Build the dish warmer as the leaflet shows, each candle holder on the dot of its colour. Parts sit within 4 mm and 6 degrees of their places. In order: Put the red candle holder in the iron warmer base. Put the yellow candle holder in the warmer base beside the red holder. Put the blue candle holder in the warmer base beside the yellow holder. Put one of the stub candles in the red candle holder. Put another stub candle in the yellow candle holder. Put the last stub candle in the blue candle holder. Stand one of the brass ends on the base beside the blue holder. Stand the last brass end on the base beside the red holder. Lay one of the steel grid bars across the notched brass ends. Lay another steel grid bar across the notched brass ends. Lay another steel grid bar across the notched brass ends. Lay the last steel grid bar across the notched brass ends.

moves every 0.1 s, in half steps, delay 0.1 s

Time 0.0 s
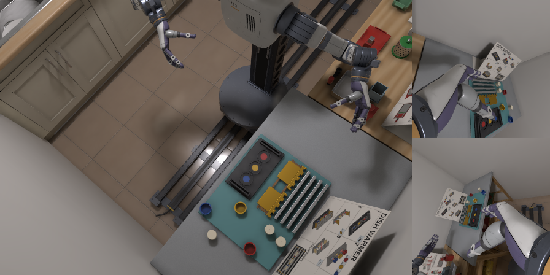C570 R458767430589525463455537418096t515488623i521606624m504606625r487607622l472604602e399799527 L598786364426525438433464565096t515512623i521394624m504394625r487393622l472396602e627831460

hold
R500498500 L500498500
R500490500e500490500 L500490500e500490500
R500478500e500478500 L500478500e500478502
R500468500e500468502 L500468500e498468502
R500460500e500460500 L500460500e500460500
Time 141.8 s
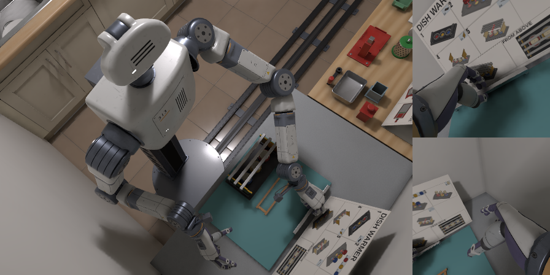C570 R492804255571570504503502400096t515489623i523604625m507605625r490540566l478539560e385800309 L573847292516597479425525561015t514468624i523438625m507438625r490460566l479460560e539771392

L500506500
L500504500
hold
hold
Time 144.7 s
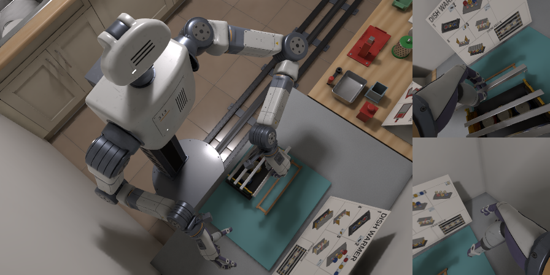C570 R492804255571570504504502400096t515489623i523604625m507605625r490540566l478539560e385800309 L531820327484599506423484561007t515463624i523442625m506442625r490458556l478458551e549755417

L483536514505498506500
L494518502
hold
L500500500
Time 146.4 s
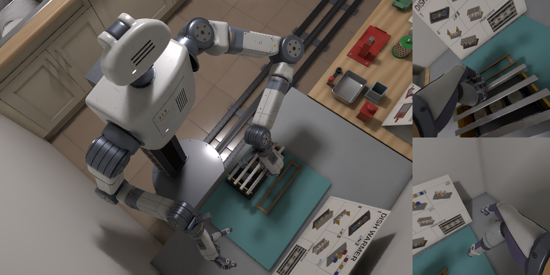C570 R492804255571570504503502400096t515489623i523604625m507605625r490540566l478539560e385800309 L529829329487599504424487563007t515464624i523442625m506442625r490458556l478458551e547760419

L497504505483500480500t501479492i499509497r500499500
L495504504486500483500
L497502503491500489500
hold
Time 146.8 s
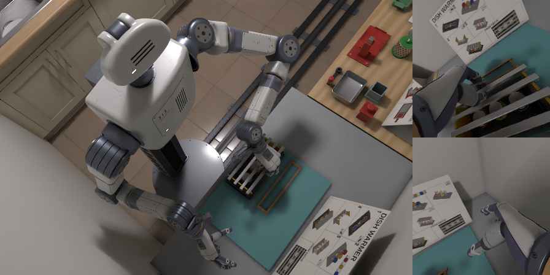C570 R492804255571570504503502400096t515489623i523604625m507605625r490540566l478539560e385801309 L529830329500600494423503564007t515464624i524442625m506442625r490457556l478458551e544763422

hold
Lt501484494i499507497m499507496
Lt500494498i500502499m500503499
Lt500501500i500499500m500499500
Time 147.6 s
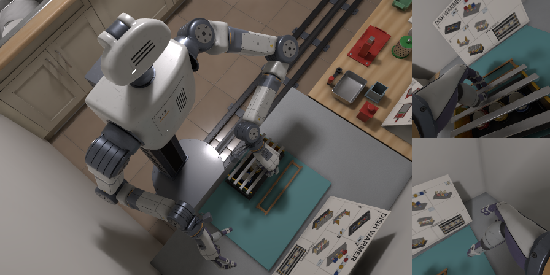C570 R492804255571570504503502400096t515489623i523604625m507605625r490540566l478539560e385801309 L529830329501600493423505564012t515466624i524439625m506439625r490457556l478458551e544764422

L500492500e507490496
L500482500
L500472500t500501500r500501502l500501501
L500468500r500500503
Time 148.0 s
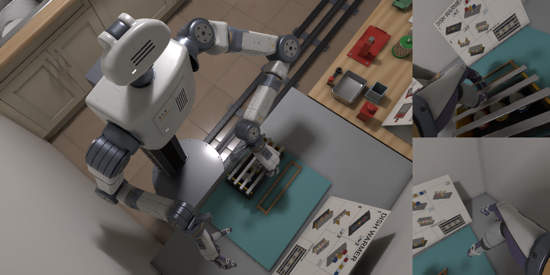C570 R492804255571570504503502400096t515489623i523604625m507605625r490540566l478539560e385801309 L529827329501600493423505564013t515467624i524439625m506439625r490457556l478458551e545761422

L500478500r500502505l501502505
L500492500r500501503l500501504
Lr500503504l500500504
Li500499501m500499501r500502504l500501504
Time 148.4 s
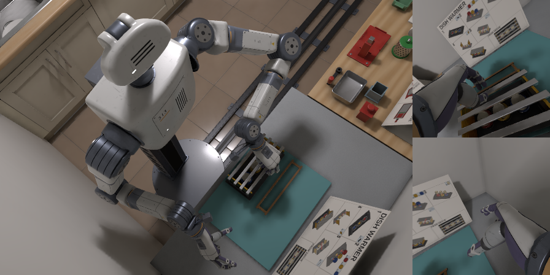C570 R492804255571570504503502400096t515489623i523604625m507605625r490540566l478539560e385801309 L529823329501600493423505564014t515468624i524439625m506439625r490459561l478460555e546761422

L500496500t500507501i500493501m500493501l501501504
L503480503t500519500i500481500m500481500r500500502
L503462510497498503500t500524500i500477500m500480500r500500502
L510452534488492510500m500483500r500499501
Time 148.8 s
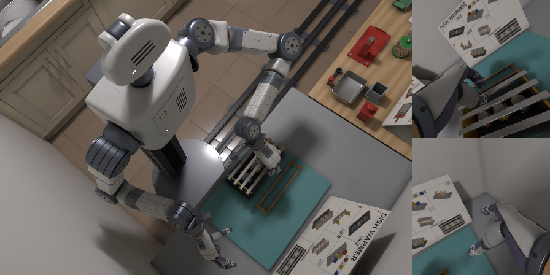C570 R492804255571570504503502400096t515489623i523604625m507605625r490540566l478539560e385801309 L530820330501600493423505563037t515479625i524427626m506427625r490460565l479461559e547759424

L519452560480488517500m500491500r500499501e493454600
L526462580473484520500e477442629
L529472588468482524500
L529478591468482527500
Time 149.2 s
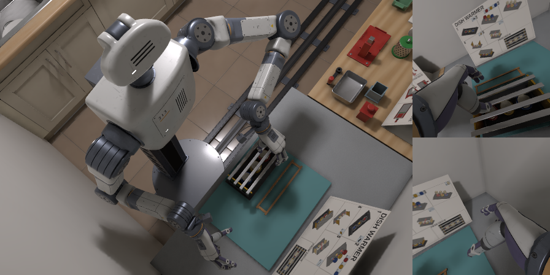C570 R493804255571570504504502400096t515489623i523604625m507605625r490540566l478539560e385800309 L534811343490596476416505554064t515493624i524414626m506414625r490460566l479461559e542747450

L527480585471482524500
L521484569476486518500
L514488548482490513500
L509494526491494508500
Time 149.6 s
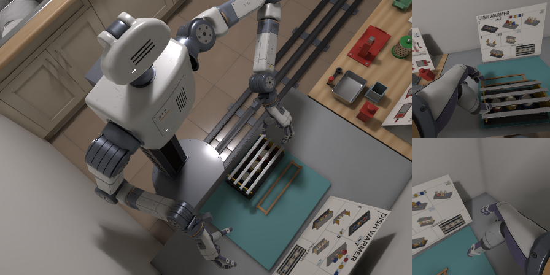C570 R492804255571570504504502400096t515489623i523604625m507605625r490540566l478539560e385800309 L538806359479587455410501544064t515493624i524414626m506414625r490460566l479461559e530734469

hold
hold
hold
hold
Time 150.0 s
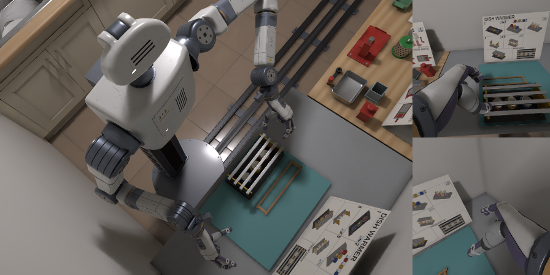C570 R493804255571570504503502400096t515489623i523604625m507605625r490540566l478539560e385800309 L539806361478585452409500542064t515493624i524414626m506414625r490460566l479461559e529733471

hold
hold
hold
hold
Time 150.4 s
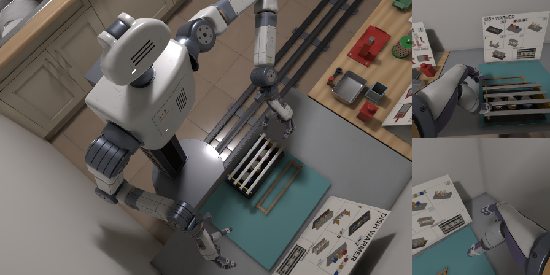C570 R492804255571570504503502400096t515489623i523604625m507605625r490540566l478539560e385800309 L539806361478585452409500542064t515493624i524414626m506414625r490460566l479461559e529733470

hold
hold
hold
hold
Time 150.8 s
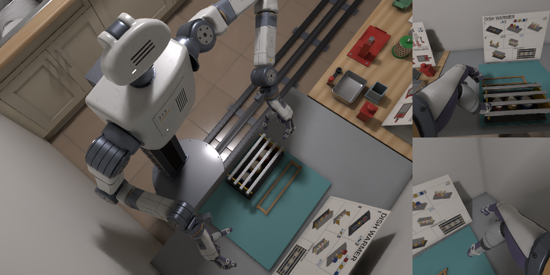C570 R493804255571570504503502400096t515489623i523604625m507605625r490540566l478539560e385800309 L539806361478585452409500542064t515493624i524414626m506414625r490460566l479461559e529733470

done
